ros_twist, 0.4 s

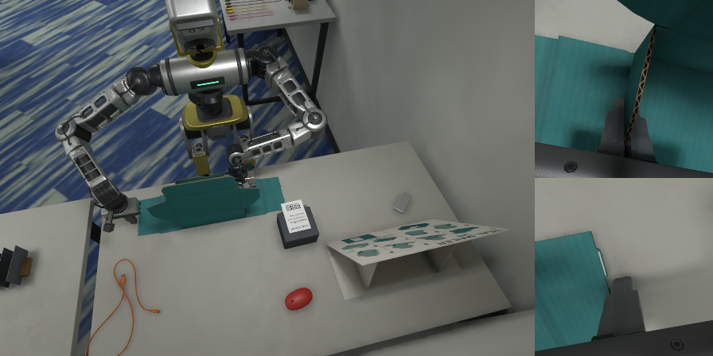R 410 -371 12, 0 0 -100, -4 -100 0, 0. L 431 38 17, 36 -2 -93, -5 -100 0, 3. Base. Camera 943 13 979, -52 12 -84, 24 97 0

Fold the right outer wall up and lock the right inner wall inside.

right_twist: {linear: {x: -0.001, y: 0.023, z: 0.022}, angular: {x: 0.15, y: -0.01, z: -0.02}}
right_gripper: {position: 0.000}
left_twist: {linear: {x: 0.000, y: -0.004, z: -0.003}, angular: {x: 0.00, y: 0.00, z: 0.00}}
left_gripper: {position: 0.004}
cmd_vel: {linear: {x: 0.000, y: 0.000}, angular: {z: 0.000}}
